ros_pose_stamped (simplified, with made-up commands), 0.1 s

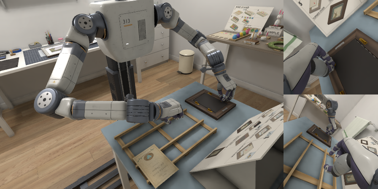R 476 -81 109, 1 39 -92, 3 92 39, 18, tips 15 23 124, 15 70 125, 7 43 74, -10 40 66, -21 39 60. L 485 288 28, 0 -1 -100, -100 9 0, 0, tips 12 -42 123, 18 -51 125, 3 -57 125, -13 -49 121, -28 -50 109. Base. Camera 813 -448 571, -69 45 -57, 59 80 -7
right_pose: {position: {x: 0.4759, y: -0.0805, z: 0.1089}, orientation: {x: 0.015, y: 0.980, z: 0.196, w: 0.003}}
right_gripper: {position: 0.0184}
right_thumb: {thumb_x: 0.0151, thumb_y: 0.0231, thumb_z: 0.1240}
right_index: {index_x: 0.0150, index_y: 0.0701, index_z: 0.1252}
right_middle: {middle_x: 0.0067, middle_y: 0.0430, middle_z: 0.0743}
right_ring: {ring_x: -0.0097, ring_y: 0.0404, ring_z: 0.0659}
right_little: {little_x: -0.0211, little_y: 0.0388, little_z: 0.0598}
left_pose: {position: {x: 0.4851, y: 0.2880, z: 0.0283}, orientation: {x: 0.673, y: -0.740, z: 0.003, w: 0.000}}
left_gripper: {position: 0.0000}
left_thumb: {thumb_x: 0.0117, thumb_y: -0.0418, thumb_z: 0.1231}
left_index: {index_x: 0.0180, index_y: -0.0511, index_z: 0.1249}
left_middle: {middle_x: 0.0033, middle_y: -0.0565, middle_z: 0.1252}
left_ring: {ring_x: -0.0128, ring_y: -0.0488, ring_z: 0.1213}
left_little: {little_x: -0.0281, little_y: -0.0502, little_z: 0.1092}
base: {forward: 0.0000, left: 0.0000, turn_left: 0.000}

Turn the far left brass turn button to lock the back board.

right_pose: {position: {x: 0.4761, y: -0.0803, z: 0.1085}, orientation: {x: 0.015, y: 0.980, z: 0.196, w: 0.003}}
right_thumb: {thumb_x: 0.0152, thumb_y: 0.0233, thumb_z: 0.1240}
right_index: {index_x: 0.0154, index_y: 0.0705, index_z: 0.1251}
right_middle: {middle_x: 0.0067, middle_y: 0.0431, middle_z: 0.0745}
right_ring: {ring_x: -0.0098, ring_y: 0.0405, ring_z: 0.0657}
right_little: {little_x: -0.0208, little_y: 0.0387, little_z: 0.0598}
left_pose: {position: {x: 0.4872, y: 0.2890, z: 0.0253}, orientation: {x: 0.817, y: -0.577, z: 0.003, w: 0.000}}
left_gripper: {position: 0.0006}
left_thumb: {thumb_x: 0.0216, thumb_y: -0.0667, thumb_z: 0.1111}
left_index: {index_x: 0.0192, index_y: -0.0375, index_z: 0.1188}
left_middle: {middle_x: 0.0043, middle_y: -0.0462, middle_z: 0.1202}
left_little: {little_x: -0.0280, little_y: -0.0501, little_z: 0.1093}
base: {forward: 0.0000, left: 0.0001, turn_left: 0.000}
